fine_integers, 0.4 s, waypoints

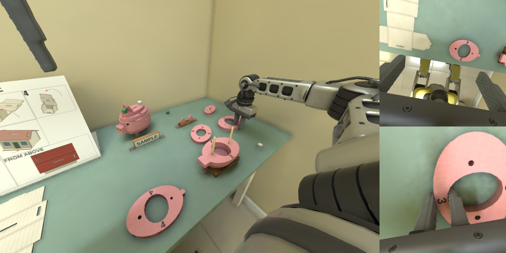R 395 -537 13, 0 0 -100, 100 -3 0, 19. L 337 52 348, 0 0 -100, 0 -100 0, 110. Base. Head -35 35. Camera 112 -51 368, 67 -47 -57, -57 -82 0
39532,-53729,1332,22511,21868,42,1860,33714,5195,34820,31409,20,-9,11000,0,0,0,-6104,6095

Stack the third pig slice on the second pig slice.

39613,-53790,1339,22512,21861,43,1365,33714,5196,34821,31408,20,-8,11000,-11,1,-2,-6086,6091
